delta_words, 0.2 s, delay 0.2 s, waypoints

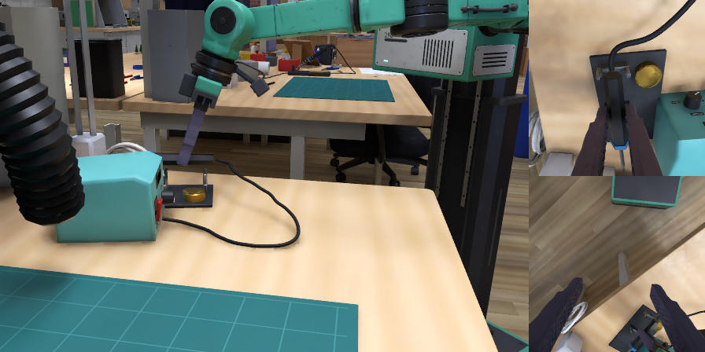R -12 59 1025, 0 100 0, 57 0 -82, 80. L -130 232 823, -34 94 -3, 9 0 -100, 19. Camera 299, 0 31 95, 100 -2 0

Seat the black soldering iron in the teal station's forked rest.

R right 0 tipaway 0 L right 1 near 1 close 19
